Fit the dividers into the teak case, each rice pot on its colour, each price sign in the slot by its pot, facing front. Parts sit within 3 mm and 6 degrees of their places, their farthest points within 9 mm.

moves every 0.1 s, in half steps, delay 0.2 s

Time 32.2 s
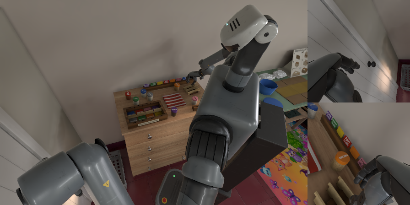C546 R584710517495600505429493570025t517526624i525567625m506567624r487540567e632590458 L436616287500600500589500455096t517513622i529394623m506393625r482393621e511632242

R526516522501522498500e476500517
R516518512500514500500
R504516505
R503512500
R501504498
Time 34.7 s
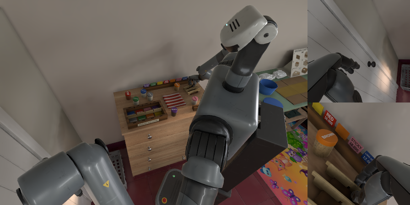C546 R589723524497600505447494584005t517536624i524556625m506558624r487540567e624599464 L436616287500600500589500455096t517513622i529394623m506393625r482393621e511632242

Rt500503499i500496499m500500499
Rt501512496i499492498m500497498r500500498
Rt503522492i499487496m500494496r500500497
Rt504527488i499484493m500490494
Rt504526489r500500497
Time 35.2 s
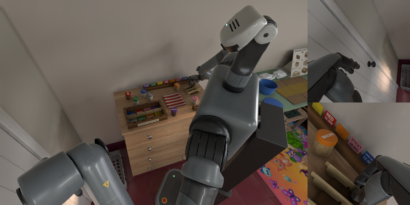C546 R589723524497600505447494584001t516537624i524554626m506554624r487540566e624599464 L436616287500600500589500455096t517513622i529394623m506393625r482393621e511632242

Ri499484493m500490495r500500497
Rt505525489r500496499
Ri499486494
hold
Rt504525489r500498501
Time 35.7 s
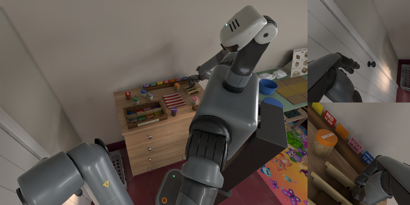C546 R589723524497600505447494585000t517539623i524554625m506553623r487539562e624599464 L436616287500600500589500455096t517513622i529394623m506393625r482393621e511632242

hold
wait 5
R500490500
R500478500e489472505
R503458500e480452508
R504438498e468428507
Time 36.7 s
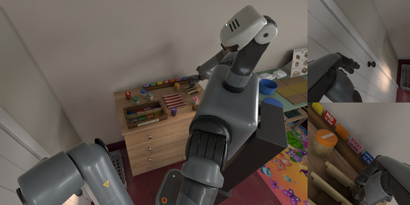C546 R589722524497600505447494585000t517539623i524554625m506553624r487535564e624598464 L436616287500600500589500455096t517513622i529394623m506393625r482393621e511632242

R507422490501500498500
R503410482
R500412476e383402502
R502414480e409420486
R505426486e436438479
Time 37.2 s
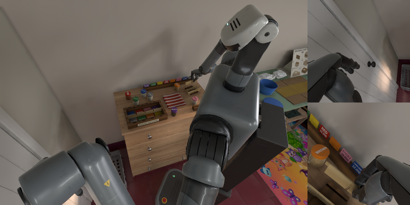C546 R590707523497600506447493584000t517539623i524554625m506553624r487535564e608577466 L437616287500600500589500455096t517513622i529394623m506393625r482393621e511632242

R508442489499502502500e455456480
R507462493e479470485
R505478496e495482489
R503492500e502492494
hold
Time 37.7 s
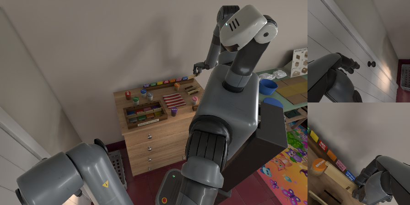C546 R591688518497600506447494584000t517539623i524554625m506553624r487535564e592561462 L436616287500600500589500455096t517513622i529394623m506393625r482393621e511632242

hold
hold
hold
R492502494500496500500
R471508482500488500500e507498500
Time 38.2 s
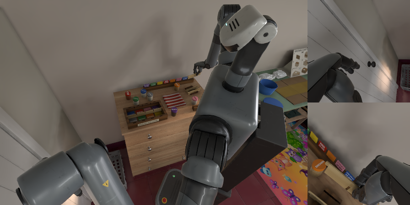C546 R591686518497600505447494585000t517539623i524554625m506553624r487535564e592561461 L436616287500600500589500455096t517513622i529394623m506393625r482393621e511632242

R439514466500478500500e514496498
R402516444500464500500e521496495
R364512422500448500500e525496493
R337498402500432500500e530496492
R327480390499420502500e535496493
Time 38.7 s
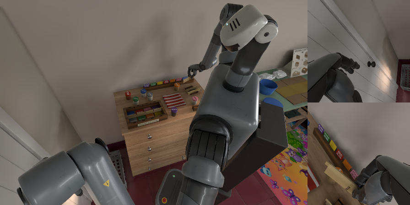C546 R579689510496600505434494575000t517539623i524554625m506553624r487535564e595560461 L436616287500600500589500455096t517513622i529394623m506393625r482393621e511632242

R339464391499416502500e535502496
R371458409499428502500e536508499
R414464438499450502500e533514502
R452478463499470502500e529518504
R475490480499484502500e524518505
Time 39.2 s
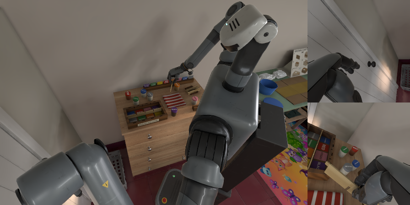C546 R535682482494600501401494513000t517539623i524554625m506553624r487535564e603560459 L436616287500600500589500455096t517513622i529394623m506393625r482393621e511632242

R488496489500492500500
R495498496
hold
hold
hold
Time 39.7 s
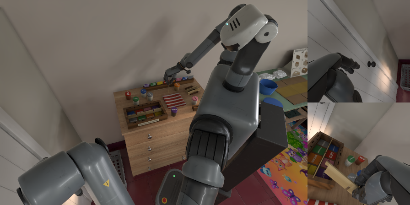C546 R531680478494600501400494502000t517539623i524554625m506553624r487535564e607562460 L436616287500600500589500455096t517513622i529394623m506393625r482393621e511632242

R492502501499496502500
R484502506500492500500
R478504514503490500500e528546515
R469506505500486500500
R457504494497480500500
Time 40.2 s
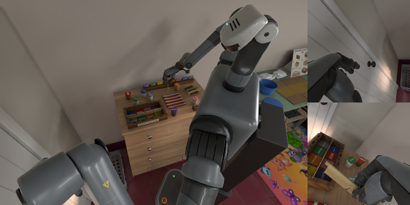C546 R528680479494600501400494498000t517539623i524554625m506553624r487535564e609565461 L436616287500600500589500455096t517513622i529394623m506393625r482393621e511632242

R442506498497474500500
R423510501500468500500
R407514495500464500500
R401516487500464500500
R401516470502468501500
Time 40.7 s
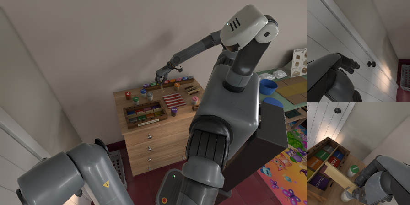C546 R515682479494600499402494479000t517539623i524554625m506553624r487535564e610583468 L436616287500600500589500455096t517513622i529394623m506393625r482393621e511632242

R405514454502476501500
R414514435502486501500
R423514422502494501500e444542506
R433514412
R439514410500504500500
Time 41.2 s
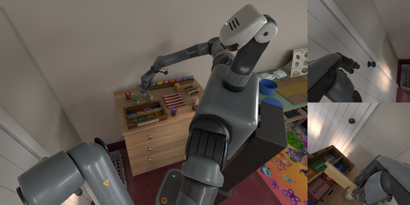C546 R488687467495600497411494454000t517539623i524554625m506553624r487535564e595607475 L436616287500600500589500455096t517513622i529394623m506393625r482393621e511632242

R447522410499508502500
R452532413499508502500
R464546430499508502500
R475556450502506501500
R487560473502504501500
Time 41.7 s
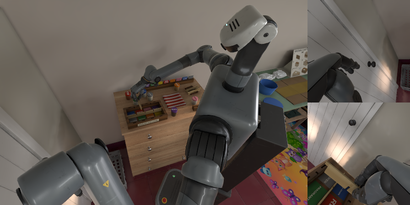C546 R472694444495600497409494458000t517539623i524554625m506553624r487535564e581619474 L436616287500600500589500455096t517513622i529394623m506393625r482393621e511632242

R496558492
R502546501
R502528501
R502512501
hold
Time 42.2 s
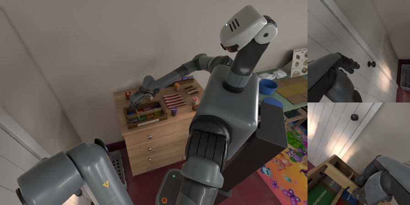C546 R470708439494600498408494460000t517539623i524554625m506553624r487535564e576631469 L436616287500600500589500455096t517513622i529394623m506393625r482393621e511632242

hold
R498506499499502502500
R497514498500504503500
R498514496
R498510499
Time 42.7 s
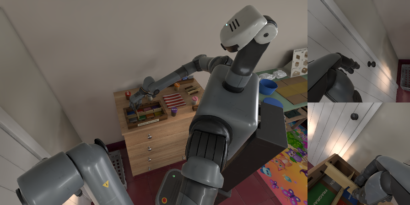C546 R470709439494600498408493461000t517539623i524554625m506553624r487535564e576632469 L436616287500600500589500455096t517513622i529394623m506393625r482393621e511632242

R500510500
R502510501
R500510500502500501500
R500510500
R501510498502500501500
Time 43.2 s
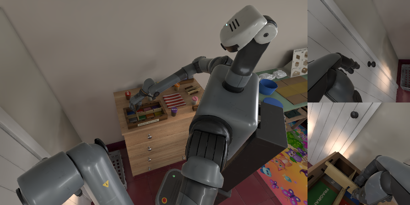C546 R470712439493600498408493462000t517539623i524554625m506553624r487535564e576635467 L436616287500600500589500455096t517513622i529394623m506393625r482393621e511632242

R500510500504500501500
R500510500
R500510500
R500510500502500501500
R500510500
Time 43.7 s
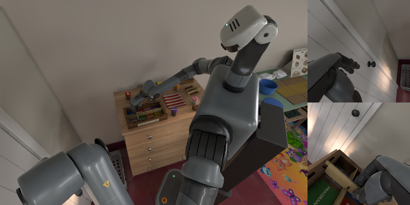C546 R470715439492600501408493462000t516539623i524554625m506554624r487535564e576637466 L436616287500600500589500455096t517513622i529394623m506393625r482393621e511632242

R500510500
R501510498
R503508500
hold
hold
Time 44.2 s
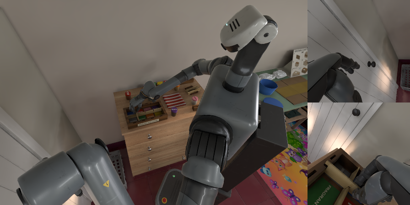C546 R470717438491600501408493462000t516539623i524554625m506554624r487535564e576638465 L436616287500600500589500455096t517513622i529394623m506393625r482393621e511632242

R500502500
hold
R500502500500502500500
R500502500500504500500
R500504500
R500506500
